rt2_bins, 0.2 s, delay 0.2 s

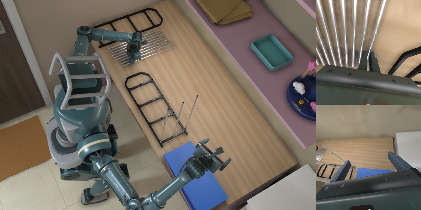R 513 -413 446, 74 36 -57, 44 -90 0, 110. L 400 430 13, -16 -3 -99, 15 -99 0, 8. Base. Camera 8 -785 1728, 23 44 -87, 94 -32 8

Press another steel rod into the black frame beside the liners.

0 128 128 128 128 128 128 0 128 128 132 128 128 128 255 128 128 128
